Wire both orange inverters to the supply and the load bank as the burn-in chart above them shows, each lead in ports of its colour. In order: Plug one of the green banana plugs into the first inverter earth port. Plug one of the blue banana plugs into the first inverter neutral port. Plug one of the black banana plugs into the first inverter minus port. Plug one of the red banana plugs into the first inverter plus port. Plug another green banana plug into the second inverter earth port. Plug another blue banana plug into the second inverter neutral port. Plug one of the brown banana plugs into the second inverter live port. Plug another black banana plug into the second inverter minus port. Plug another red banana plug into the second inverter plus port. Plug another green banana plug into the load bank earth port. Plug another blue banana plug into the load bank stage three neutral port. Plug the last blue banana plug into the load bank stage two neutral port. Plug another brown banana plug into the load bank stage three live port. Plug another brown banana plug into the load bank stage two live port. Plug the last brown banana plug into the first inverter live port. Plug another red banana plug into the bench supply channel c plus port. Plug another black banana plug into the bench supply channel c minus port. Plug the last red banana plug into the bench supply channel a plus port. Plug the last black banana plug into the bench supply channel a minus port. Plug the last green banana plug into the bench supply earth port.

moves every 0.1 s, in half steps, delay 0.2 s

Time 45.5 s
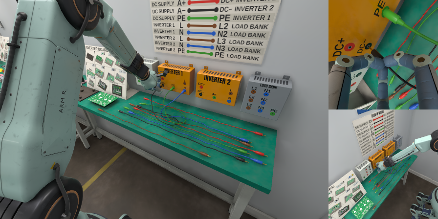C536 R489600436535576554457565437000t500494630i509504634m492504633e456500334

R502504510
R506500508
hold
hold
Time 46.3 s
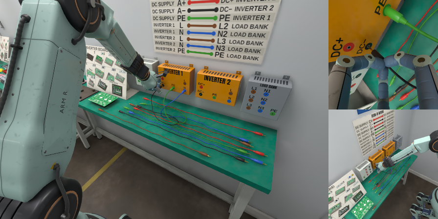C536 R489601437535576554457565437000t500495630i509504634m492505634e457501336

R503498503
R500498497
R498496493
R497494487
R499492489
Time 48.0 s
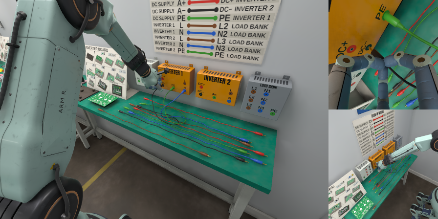C536 R490599435533580550457560433000t500495630i509504634m492504634e457500334

R499506507
R502504507
R506500508
hold
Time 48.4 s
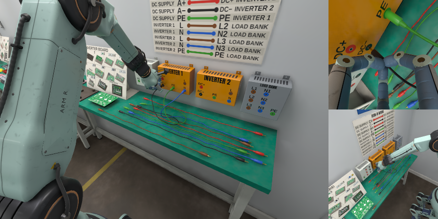C536 R490600437533580550457560433000t500495630i509504634m492504634e457501335

hold
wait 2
R502500504
R506498508
R508498512
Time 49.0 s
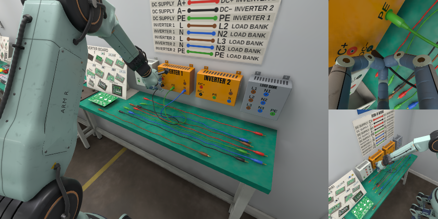C536 R490600437533580550457560433000t500495630i509504634m492505634e457501336

R510500513
R510500513
R510500516i480489483
R513502519t500509494
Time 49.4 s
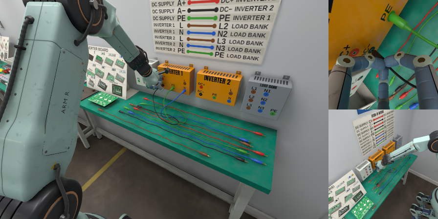C536 R491600438533580550457560432000t500495630i509505634m492505634e457502336

R513502519t500508494i480488482
R514500517
hold
hold
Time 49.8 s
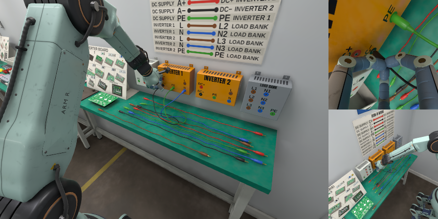C536 R491600439533580550457560432001t500497629i509507634m492507634e458503337

R505500507
R500502497
R498502493
R496500489
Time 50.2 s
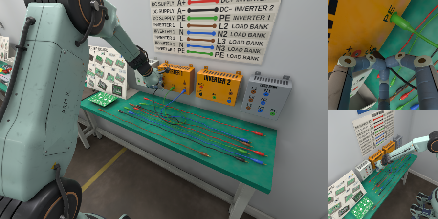C536 R491600439533580550457560432000t500497630i508506634m491507634e458503337

R493498486t500509493
R491498482m520489482
R490498481
R490498484
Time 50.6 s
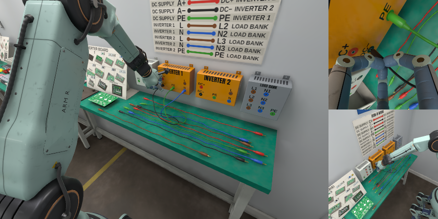C536 R490600437533580550457560433000t500495631i508503634m491504634e457501336

R494502492
hold
R500500500
hold
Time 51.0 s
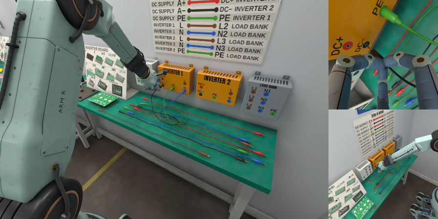C536 R489600435533580550457560433000t500495631i508504634m491504634e456500334

R500498497
R499498486502502501500
R497500472499504504500
R494508466487504510500
R486518467476500516500
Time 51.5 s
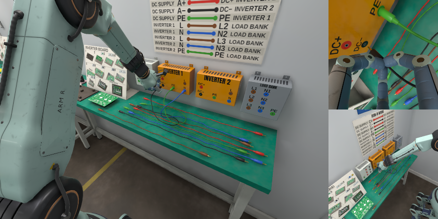C536 R488600433533580550456560433000t500495631i508504634m491504634e456499333

R474520463471500520500
R469512456471500520500i480490482
R469492456481500513500
R475470464495500503500
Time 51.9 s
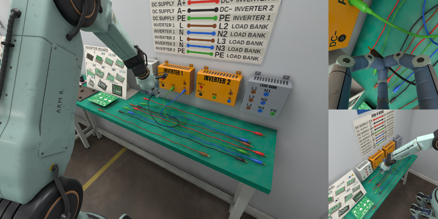C536 R484603424523591535449542425000t500495631i508504634m491504634e457498332

R484446476511500493500
R496432492524500484500
R512438517529500480500
R524456540527500483500
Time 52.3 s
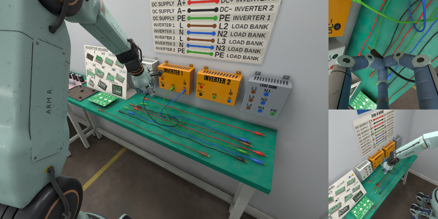C536 R479595417524590536449543426000t500495631i508504634m491504634e454493324

R532490552517500488500
R535522552
R528540541
R521544531
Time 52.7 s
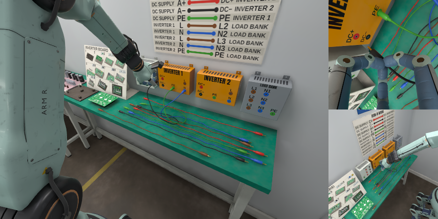C536 R485588426533580550455560434000t500495631i508504634m491504634e454492321

R512534520
R508524512
R505512507
hold
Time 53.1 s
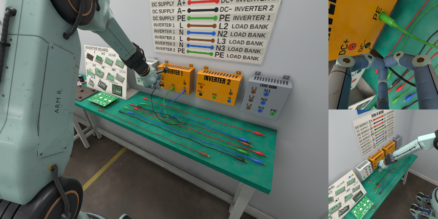C536 R489596432533580550455560434000t500495631i508504634m491504634e456497330

hold
hold
R499504504
R498510509503500500500
R497512510
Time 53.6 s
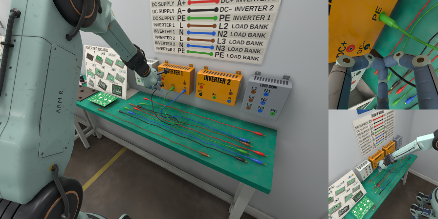C536 R490597433533580550455560434000t500495631i508504634m491504634e457498332

R497510510503500500500
R498508509
R499506507501500498500
R499506507
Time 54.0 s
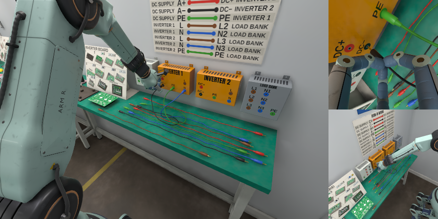C536 R489599435534579551455561435000t500495631i508504634m491504634e457500334

R499506507
R502504507
R505500507
R505498507
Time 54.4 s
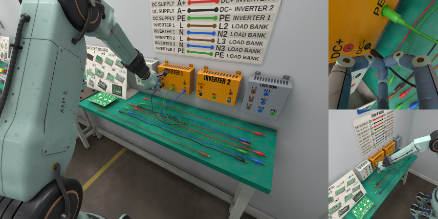C536 R489601437534578552455562435000t500495631i508504634m491504634e457501335

hold
R503500503
hold
hold
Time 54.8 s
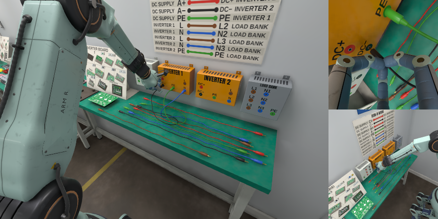C536 R489601437534578552455562436000t500495630i508504634m491504634e457502336

hold
R505500507
R507500511
R508500512
R510500513
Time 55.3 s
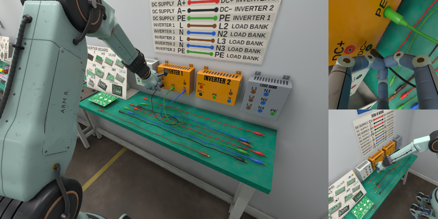C536 R490601438534578552455562436000t500495630i508504634m491504634e457502336

R511500515
R510500516
R512500517
R510502513
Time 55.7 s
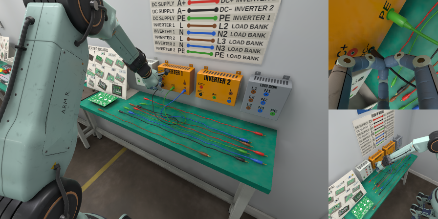C536 R491601439534579552455562435000t500496630i508505634m492505634e457503337

Rt500509493
hold
hold
R503502505t500507494i482489484m518489484
R498502499t500499498i491494491m509494491
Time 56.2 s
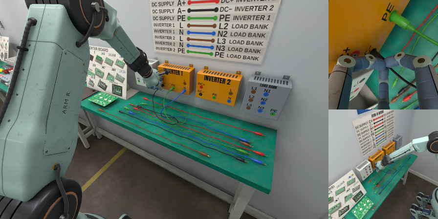C536 R491601440534579551455562435000t500496630i508506634m492506634e458503338

Rt500491502i502500497m498500497
R500500500t500489503i506503499m495503499
R497496495t500490503i506504500m494504500
R493490486i505504501m495504501
